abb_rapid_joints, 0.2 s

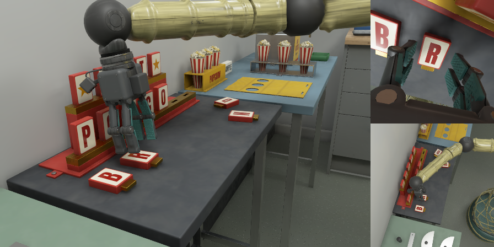R joints 84 -13 94 57 91 96 55, 724 360 54, -17 -4 -98, 27 -96 -1, 61. Torso joints 605. Camera 254 782 320, 59 -73 -35, -78 -62 -2
MoveAbsJ [83.6,-12.9,93.5,57.5,90.8,96.3,55.0], vmax, fine, tool0;
g_MoveTo 61.1;
Set_torso [605.4];

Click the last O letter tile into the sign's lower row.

MoveAbsJ [82.9,-13.2,92.6,56.8,90.2,95.6,54.6], vmax, fine, tool0;
